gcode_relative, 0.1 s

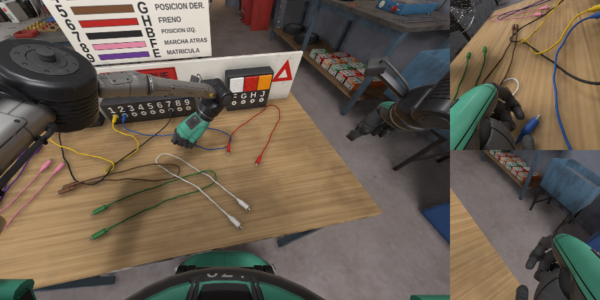R 430 -345 140, 20 16 -97, 64 -77 0, 13, tips 17 27 106, 17 67 107, 6 44 74, -9 40 66, -21 39 59. L 514 137 12, 19 18 -97, 65 -76 -2, 13, tips 18 -27 106, 17 -66 107, 6 -43 74, -10 -40 66, -21 -39 60. Base. Head 0 46. Camera 128 0 452, 61 0 -79, 0 -100 0

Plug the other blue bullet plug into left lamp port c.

T1 G91 G1 X0.0 Y0.0 Z0.0 A0.0 B0.0 C0.0 S12.8
T2 G91 G1 X0.0 Y0.7 Z-3.8 A0.0 B0.0 C0.0 S12.5
